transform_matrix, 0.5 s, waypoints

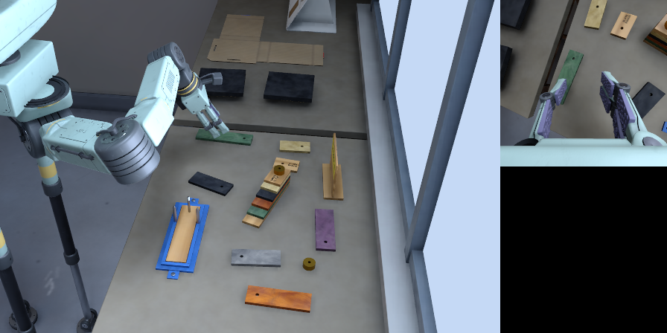R 564 248 110, 39 34 -86, 40 -90 -18, 58. Base. Camera 885 -1007 971, -14 77 -62, 98 19 2
matrix: 0.832 0.398 0.387 0.564 0.273 -0.900 0.339 0.248 0.484 -0.176 -0.857 0.110; gripper: 0.058
base: 0.000 0.000 0.000

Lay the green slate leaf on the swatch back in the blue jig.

matrix: 0.908 0.091 0.410 0.599 -0.057 -0.940 0.335 0.306 0.416 -0.328 -0.848 0.064
